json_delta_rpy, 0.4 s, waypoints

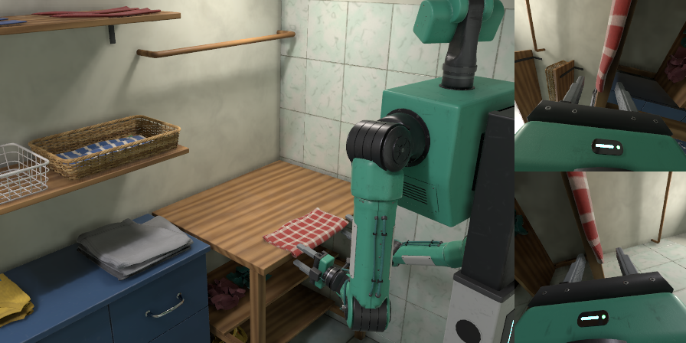R 516 -188 -3, 97 14 19, -19 -4 98, 60. L 475 94 -6, 97 15 18, 18 2 -98, 60. Base. Camera -572 1099 894, 73 -57 -38, -62 -78 0

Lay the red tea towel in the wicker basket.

{"right": {"position": {"x": 5.2, "y": 1.2, "z": 9.4}, "rotation": {"roll": -0.4, "pitch": 2.9, "yaw": 0.0}, "grip": 0.43}, "left": {"position": {"x": 6.0, "y": 1.8, "z": 9.2}, "rotation": {"roll": -0.5, "pitch": 2.4, "yaw": 0.0}, "grip": 0.43}, "base": {"forward": 0.0, "left": -0.1, "turn_left": 0.0}}
